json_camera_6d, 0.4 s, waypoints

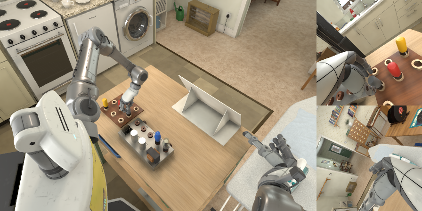R 299 89 599, -17 -68 71, 89 21 41, 104, tips 9 -10 133, 25 112 135, 7 113 135, -11 113 131. L -189 9 1327, -1 64 77, 65 -57 49, 35, tips 14 -25 134, 26 -76 135, 7 -77 135, -11 -43 71. Camera 1116, 1 -64 -76
{"right": {"position": [0.299, 0.089, 0.599], "rotation": [0.427, -0.699, -0.573, 0.889, 0.209, 0.408], "gripper": 0.104, "thumb": [0.009, -0.010, 0.133], "index": [0.025, 0.112, 0.135], "middle": [0.007, 0.113, 0.135], "ring": [-0.011, 0.113, 0.131]}, "left": {"position": [-0.189, 0.009, 1.327], "rotation": [-0.757, -0.506, 0.414, 0.654, -0.575, 0.492], "gripper": 0.035, "thumb": [0.014, -0.025, 0.134], "index": [0.026, -0.076, 0.135], "middle": [0.007, -0.077, 0.135], "ring": [-0.011, -0.043, 0.071]}}

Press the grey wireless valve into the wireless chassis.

{"right": {"position": [0.299, 0.089, 0.599], "rotation": [0.428, -0.698, -0.574, 0.889, 0.209, 0.408], "gripper": 0.104, "thumb": [0.009, -0.010, 0.133], "index": [0.025, 0.112, 0.135], "middle": [0.007, 0.113, 0.135], "ring": [-0.011, 0.113, 0.131]}, "left": {"position": [-0.190, 0.019, 1.338], "rotation": [-0.757, -0.507, 0.414, 0.654, -0.576, 0.491], "gripper": 0.025, "thumb": [0.015, -0.031, 0.134], "index": [0.026, -0.072, 0.135], "middle": [0.007, -0.072, 0.135], "ring": [-0.011, -0.043, 0.071]}}
